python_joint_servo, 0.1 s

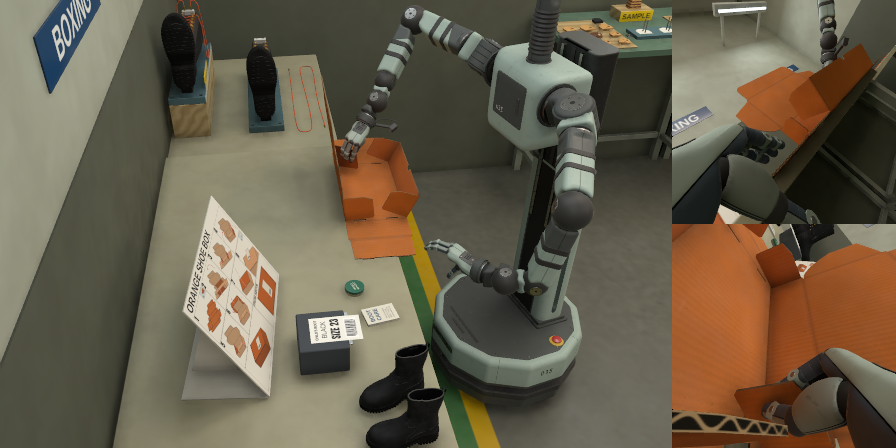R joints 125 65 14 115 -5 10 -107, 491 -294 828, 33 -7 -94, 69 70 19, 0, tips 13 31 104, 19 41 105, 4 43 104, -11 44 103. L joints 66 54 33 82 -70 -28 -99, 420 207 764, 38 -66 -65, -32 56 -76, 81, tips 13 11 103, 17 -88 105, 3 -90 106, -11 -90 103. Torso joints 697. Base. Camera 1150 1420 1890, -27 -77 -58, -94 34 -1
right.servo_j([2.187, 1.130, 0.252, 2.002, -0.086, 0.182, -1.860])
right.gripper.move(0.000)
right.move_thumb(0.013, 0.031, 0.104)
right.move_index(0.019, 0.041, 0.105)
right.move_middle(0.004, 0.043, 0.104)
right.move_ring(-0.011, 0.044, 0.103)
left.servo_j([1.148, 0.950, 0.573, 1.440, -1.229, -0.491, -1.735])
left.gripper.move(0.081)
left.move_thumb(0.013, 0.011, 0.103)
left.move_index(0.017, -0.088, 0.105)
left.move_middle(0.003, -0.090, 0.106)
left.move_ring(-0.011, -0.090, 0.103)
torso.move(0.697)
base.move(0.000, 0.000, 0.000)

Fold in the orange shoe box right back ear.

right.servo_j([2.180, 1.131, 0.252, 1.999, -0.090, 0.178, -1.858])
right.move_thumb(0.020, 0.047, 0.098)
right.move_index(0.016, 0.028, 0.099)
right.move_middle(0.004, 0.039, 0.103)
right.move_ring(-0.010, 0.041, 0.101)
left.servo_j([0.944, 0.869, 0.740, 1.230, -1.254, -0.522, -1.673])
left.gripper.move(0.080)
left.move_thumb(0.013, 0.010, 0.104)
left.move_index(0.017, -0.089, 0.104)
left.move_middle(0.003, -0.089, 0.106)
left.move_ring(-0.011, -0.090, 0.102)
base.move(0.000, 0.000, 0.001)
